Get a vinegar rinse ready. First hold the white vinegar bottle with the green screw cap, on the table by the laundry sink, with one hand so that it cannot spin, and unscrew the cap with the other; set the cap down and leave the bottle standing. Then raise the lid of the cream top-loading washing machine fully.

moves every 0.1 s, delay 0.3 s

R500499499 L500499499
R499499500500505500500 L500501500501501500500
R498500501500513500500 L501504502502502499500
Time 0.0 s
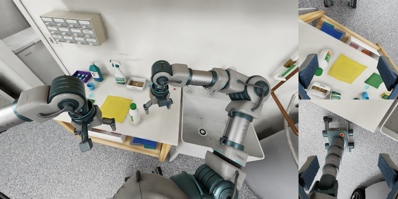C551 R511615327500600500596500527096e589573320 L452603295499600500404499473096e384565258 E484551

R496502502500524500500 L501510506504504498500
R494504505500534500500e494493498 L501516511507507498500
R491506508500542500500e491491498 L501522516509509497500
R489508509500546500500e489491499 L501527519511511496500
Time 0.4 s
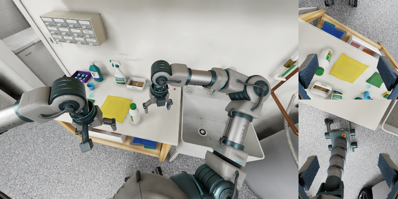C551 R510616328500600500600500508096e588573320 L452605297501600502403501476096e383566259 E484551

R487510511501548500500e486492501 L502530520512512496500
R485512513501549500500e484492502 L502530520512512496500
R484513515500549500500e481492502 L502530520512512495500
R484513515500549500500e480492502 L503530521513512495500
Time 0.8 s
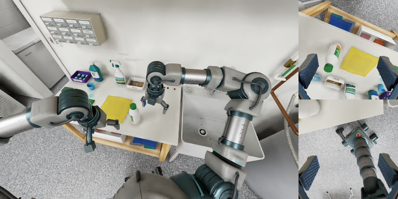C551 R506620333501600500583499445096e583569319 L453617305507598517401508492096e379574261 E484551

R484512515501549500500e480493501 L503530521513512495500
R484512514501549501500e479493501 L503530521512512496500
R485513514501549501500e478494501 L503530520512512496500
R485513515501549500500e477495502 L503529520513512495500
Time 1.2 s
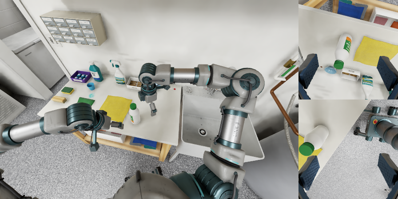C551 R499626340501600500524499403096e575565320 L454631315517593532402514512096e374584262 E484551

R485513515500548500500e475496502 L503529520513512495500
R484512514500548501500e475496501 L503530521513512495500
R485512514501549501500e474497500 L503530521512511496500
R485512515501549500500e477505506 L503529521512511496500
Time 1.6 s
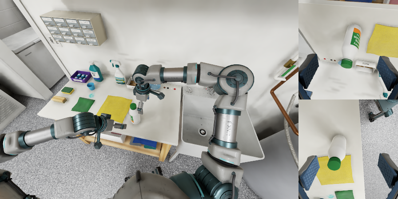C551 R492632347501600499453500412096e565562320 L455645325529585543407516532096e370596262 E484551

R485512515501549500500e479511509 L503529521513512495500
R486513515500548501500e481514511 L503529521513512495500
R486514514500548501500e482515511 L503530521513511496500
R485513514500549500500e480515510 L503530522513511496500
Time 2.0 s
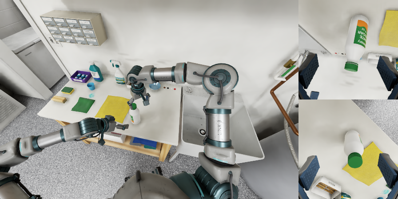C551 R485638354501600500406501466096e555563322 L456658334543575551415514551096e368608262 E484551

R486512513500549500500e481517510 L503531521512512495500
R488511512501549500500e482514507 L503530521512512495500e507513511
R491509511501547500500e486513506 L503527519511510496500e511498518
R493506508500544501500e488510504 L504523516510508497500e518480527
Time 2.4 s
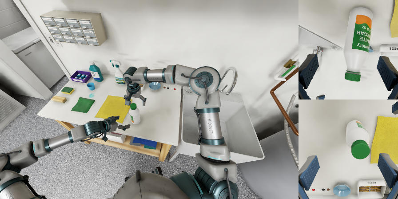C551 R479644360500600499407501537096e548569326 L457673344557562554427509567096e368619264 E484551

R496504505500537501500e491509504 L502517513508506498500e520473529
R498502503500527500500e495510505 L501511508505504499500e518479523
R499500501500516500500 L500505504503502499500e512487514
L501501500501501500500
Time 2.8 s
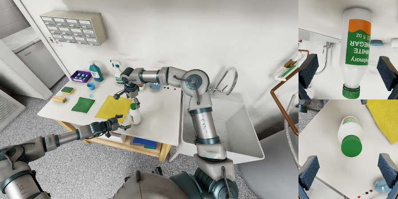C551 R475648364500600500449500586096e543573327 L459683351567552553437502578096e374613273 E484551

R501498499
L502498498
hold
L502499499
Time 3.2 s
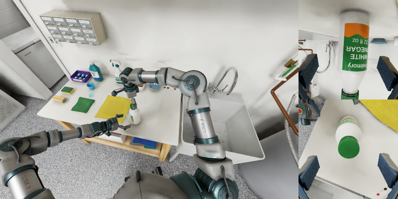C551 R474648365500600500461501592096e542574327 L458684352568550553439500579096e377610275 E484551

hold
hold
R503498498
hold
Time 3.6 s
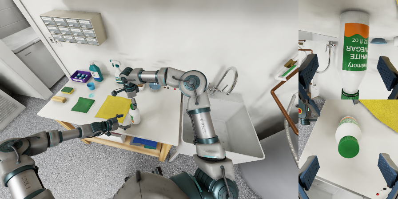C551 R474648365500600500461500592096e542574327 L458684352568550553438500579096e376611275 E484551

hold
hold
R501501499500501500481 L505499501
R501505499 L509500505
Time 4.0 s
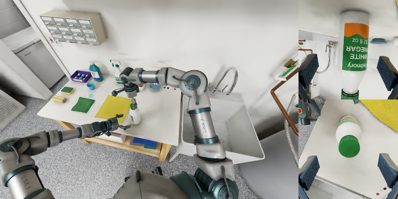C551 R475648365500600500461500592096e543574327 L458684352568550553438500579096e376611275 E484551

R502509500e497504502 L514502511e511507513
R502512500e498508505 L519503515e515510517
R502514500 L521503518e518510519
R502515500 L522503519e520509520
R501511500 L521503519e521508520
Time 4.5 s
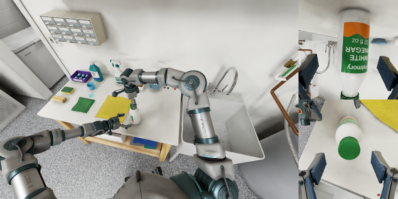C551 R475651365500600500462500592077e542575329 L462686356568550553438500579096e380614280 E484551

R501507499 L519503517e521505518
R501503499 L514501512e517502514
R501501499 L510500507500500500500e513499510
L505501502e508500506
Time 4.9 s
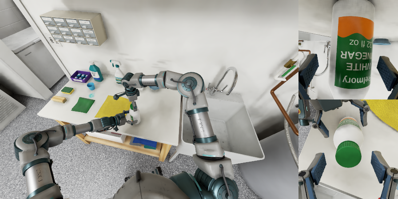C551 R475657365500600499462501592077e542578329 L470687365568550553438500579096e388617287 E484551

hold
hold
R501499498 L501499498500500500471
hold
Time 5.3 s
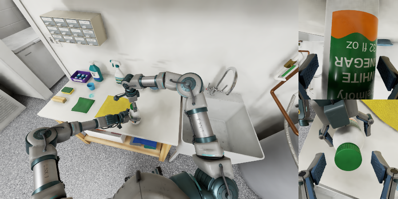C551 R474659365500600500462500592077e541579330 L473689368568550553438500579096e390618289 E484551

hold
hold
hold
hold
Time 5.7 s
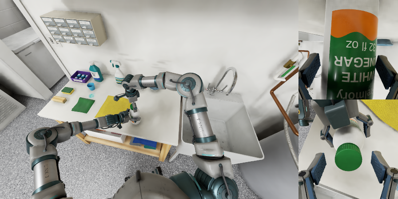C551 R474659365500600500462500592077e541579330 L473689368568550553438501579077e390618290 E484551

hold
L501499498500500500494
hold
hold
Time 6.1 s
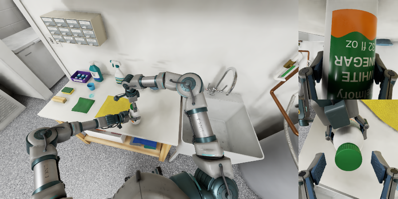C551 R474659365500600500462500592077e541579330 L473689368568550553438500579072e390618289 E484551

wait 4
R500498499
hold
hold
hold
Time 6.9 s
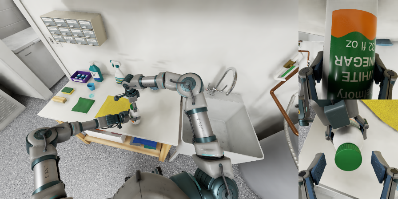C551 R474659365500600500462500592077e541579330 L473689368568550553438500579071e390619289 E484551

R500500498501500501478
R499500498501500501460
R500499498
hold
R501499499
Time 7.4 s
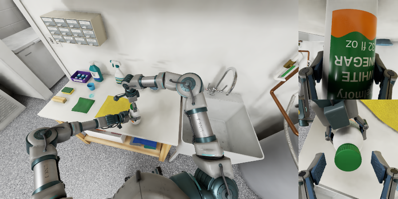C551 R474660365500600500462500592073e541579330 L473689368568550553439500579071e390618289 E484551

L501499499
hold
R501499499500498500500
R501499499500491500490
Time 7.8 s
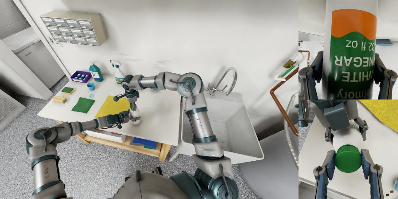C551 R474660365499600501462499592042e541579330 L473689368568550553439500579071e390619290 E484551

R501499499500480500500
R501499499500465500500 L501499499500500500500
R501499499500452500500
R501499499501446500500 L501499498
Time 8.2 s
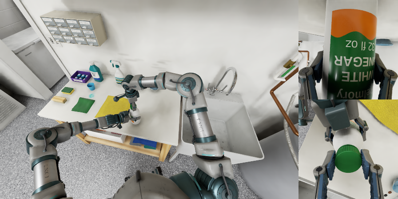C551 R474660365499600501453499589042e542580331 L473689368568550553438500579071e390619289 E484551

R501499499501446500500
R501499499501446500500
R501499499501446501500
R500499499501445501500
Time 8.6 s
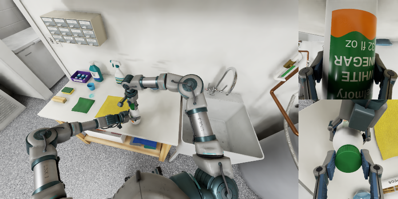C551 R474659365500600500407500537042e544585333 L473689368568550554438500579071e390619289 E484551

R500499500501446501500
R500499499500446501500e501510502
R500499499500445501500
R499499499501445501500
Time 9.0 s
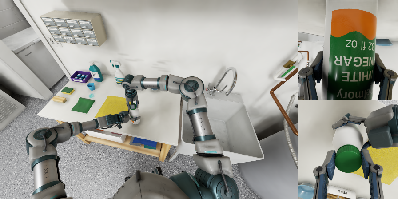C551 R474659365500600499409500458042e546590335 L473689368568550554438500579071e390619289 E484551

R499499499500446501500
R499499499500446501500
R500499498500445502500
R500499498500445502500e500506502
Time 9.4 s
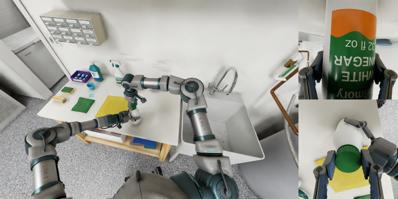C551 R474658365501600500468500405042e547592336 L473688368568550554438500579071e390618289 E484551

R500499498500446501500
R499499498500446501500
R499499498500445501500
R500499498500445501500
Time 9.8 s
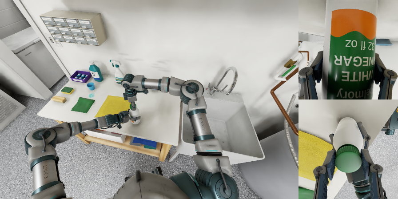C551 R474658365501600500547500412042e548595337 L473688368568550554438499579071e390619289 E484551

R500499497500446501500
R500499497500446501500
R500499497500445501500e499505501
R500499497500445501500
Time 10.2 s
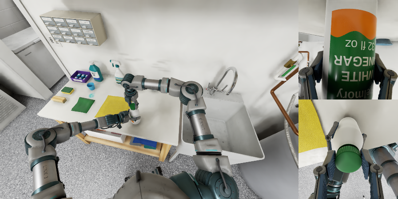C551 R474658365501600500596499473042e548598337 L473688368568550554438499579071e390619289 E484551

R500499497500448501500
R500498498499461501500
R502497498499474500500
R501497498500487500500
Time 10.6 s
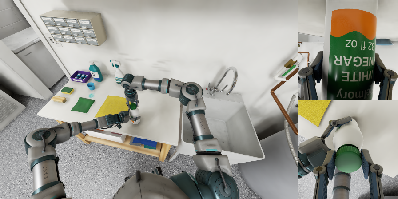C551 R474658365501600501586499551042e549600338 L473688368568550554438499579071e390619289 E484551

hold
hold
R501496498
R501492498500501500500 L501499499500500499525
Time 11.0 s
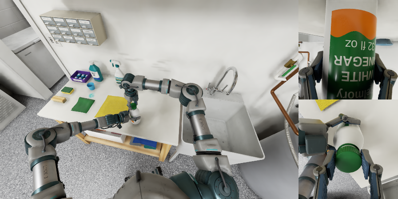C551 R474657365500600501565499576042e549601338 L473688368568550554438499579071e390618289 E484551

R501486498500502500500
R503482498500503500500
R509482499500503500500
R518485501500503500500
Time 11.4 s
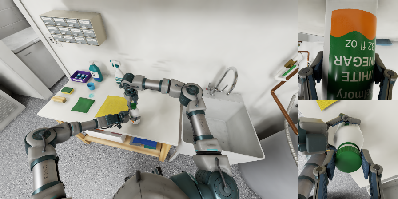C551 R474655365500600501565499576042e549599338 L473688368568550554438499579074e390619289 E484551

R532491503500504500500
R543496504500504500500e535498499 L501499498
R550500505499504500500e541501497 L497498495500499501500
R550504504499505500500e539505496 L491497491500497501500
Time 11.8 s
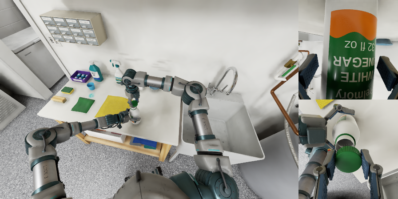C551 R479649365500600501568499573042e556597337 L473688368568550553438500579096e390618289 E484551

R542513503500505499500e533510496 L482496485499495500500
R529522502500504499500e523512497 L475493480499494500500
R515534501500504499500e511515500 L470492478499493501500
R505544500500504500500 L468493478498491502500
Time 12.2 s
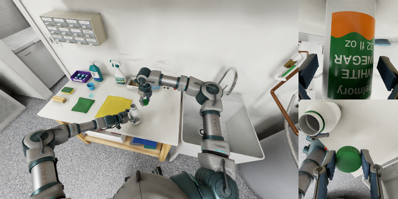C551 R499651367500600501573500568042e574598335 L470688366566551555436500577096e383622283 E484551

R500550499500503500500 L469492483496489503500
R500550499500503500500 L471491488493488504500
R500550499501504500500 L472489492491487505500
R501550499501504500500 L473489494490486506500
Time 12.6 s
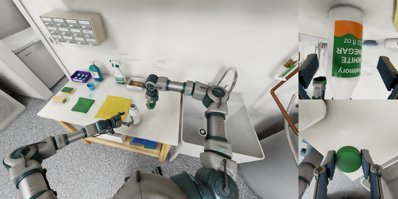C551 R505667368500600500577500564042e577606336 L457686357558554561427500568096e372629268 E484551

R501547499501503500500 L474489495490485506500
R500543499500503501500 L473489495490485506500
R500537499500503501500e493517501 L474490495490486506500
R501529499 L476490495491487506500
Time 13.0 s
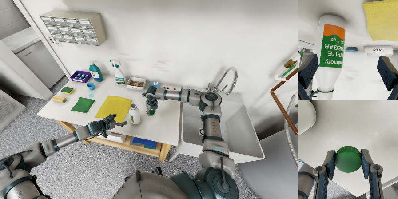C551 R506690368501600500580499560042e575617337 L444681353540566564414502552096e368624263 E484551

R501520499501501500500 L482492496493490505500
R501513499 L489494497495494503500
R501507499 L495497498
R501506499 L499499500499499501500
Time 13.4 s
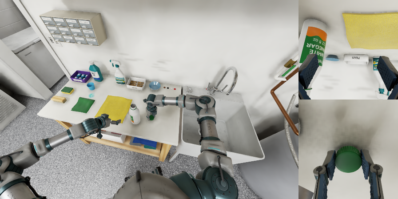C551 R505705368500600500582500557042e573623337 L433677351522576561406501533096e367619262 E484551

L500499501
L501499501
hold
hold
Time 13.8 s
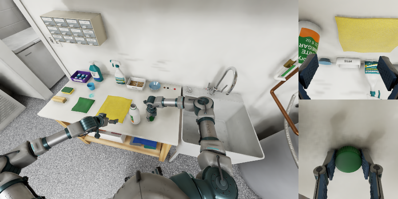C551 R505707369500600501582499557042e573624338 L431676351518579559404500529096e367618263 E484551

hold
hold
L501498501
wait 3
R501502499500500500510 L498499499498493496500e500499500
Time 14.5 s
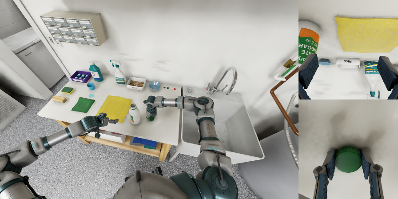C551 R505707369501600500582499557042e573624338 L431676352518579559404500529096e367618263 E484551

R501499499500500500525 L496499498494485490500
L493500496490475485500
R501497499 L489500494487467482500
R500493498 L485500492485460480500
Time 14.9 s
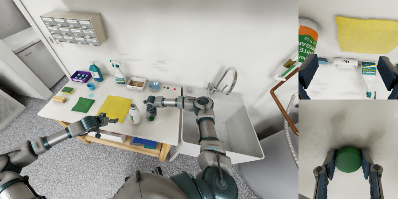C551 R505707369501600500582499557051e573624338 L430677351517580558402507519096e367618262 E484551

R500489499 L483500491484456480500e499500499
R502484499 L481501490484454481500e501498502
R504480499500500500529 L480501490484453483500
R505483498 L481500490486452485500
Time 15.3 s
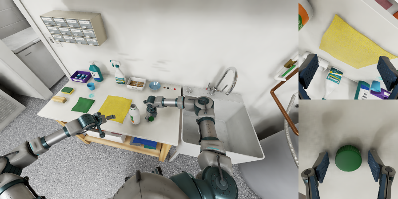C551 R505705368501600500582499557067e573623338 L424677348511587549415533460096e367619261 E484551

R504485496 L481500490487451487500
R507484494 L481501490488450488500
R508479493 L481501491489449490500
R509477493 L481501490490449492500e504498507
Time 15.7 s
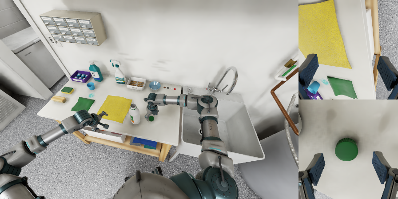C551 R507698368501600501582499557096e576619337 L415677344502594534472533410096e366619261 E484551

R510478492 L481500490491448495500
R509477492 L481500490493448497500
R510477491 L481501490494448498500
R509476492 L480500490496447500500
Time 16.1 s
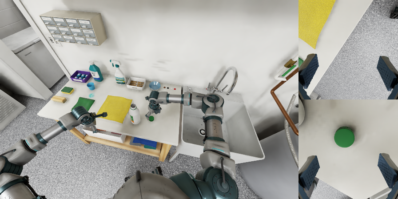C551 R510690365500600501582499557096e582615335 L407679340493598518548519414096e367619262 E484551

R509478492 L481500490497448502500
R507483494 L484500492498451503500e504498507
R505488495 L487500493500455504500
R503493498 L492499495501466504500
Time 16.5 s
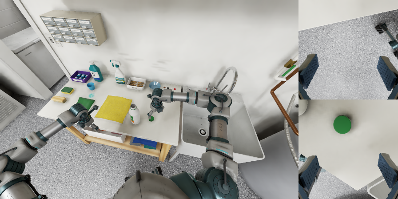C551 R514680362500600501582499557096e587611333 L398679335485599503595515472096e368620263 E484551

L496499496501477503500
L498499498501488501500
hold
hold
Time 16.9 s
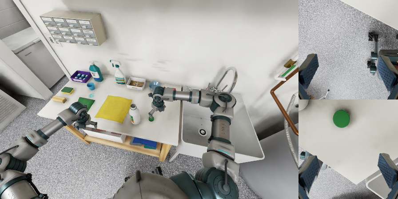C551 R515677361500600500582499557096e588609332 L394680333480598495595520523096e369620265 E484551

L501498499500500500500
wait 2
R500495499e498501501 L500494499e502499503
R500488498e499501501 L500488499e502497502
R501481499e500497500 L501481499e502493501
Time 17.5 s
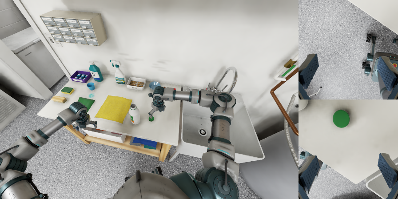C551 R515677361501600500582499557096e588609333 L394680333481598494594520527096e369620265 E484551

R501477498e500494500 L501476499e503489502
R501472498e499490500 L501472499e503485502
R501474499e498487500 L501474499e503484502
R500476499e498486500 L500475499e502483502
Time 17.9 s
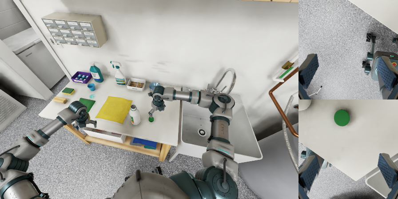C551 R515676362500600500582499557096e589614333 L394678334481598494594520527096e369622265 E484551

R500480499e498488501 L500479499e502485502
R500481499e498489501 L500481499e502487502
R501482499e498489500 L501482499e502488502
R501482499e498489500 L501482499e502487502
